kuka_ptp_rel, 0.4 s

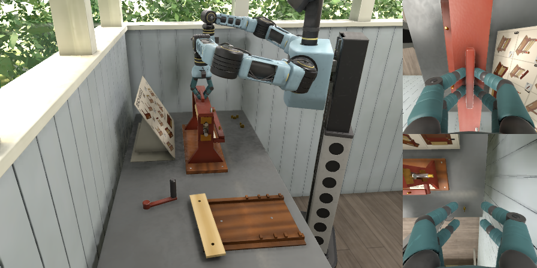R joints 111 41 -96 77 -77 101 -76, 543 -241 321, 0 0 -100, 38 -92 0, 38, tips 19 -28 131, 19 27 131, -19 27 131, -19 -27 131. L joints 107 36 -97 99 -76 90 85, 469 114 257, 0 -1 -100, 92 38 0, 7, tips 19 12 130, 19 -11 130, -19 -11 131, -19 12 131. Torso joints 673. Base. Camera 79 1365 705, 27 -86 -44, -95 -30 0

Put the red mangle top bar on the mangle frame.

R: PTP_REL {A1 -0.05, A2 -0.18, A3 -0.02, A4 -0.28, A5 -0.01, A6 0.01, A7 -0.11}
R: GRIP(38.6)
L: PTP_REL {A1 -0.10, A2 0.04, A3 -0.03, A4 -0.08, A5 -0.06, A6 -0.03, A7 -0.13}
L: GRIP(14.4)
L: SET_thumb({thumb_x 0.0, thumb_y 29.6, thumb_z 14.4})
L: SET_index({index_x 0.0, index_y -42.3, index_z 29.7})
L: SET_middle({middle_x 0.0, middle_y -43.3, middle_z 28.7})
L: SET_ring({ring_x 0.0, ring_y 41.6, ring_z 26.4})
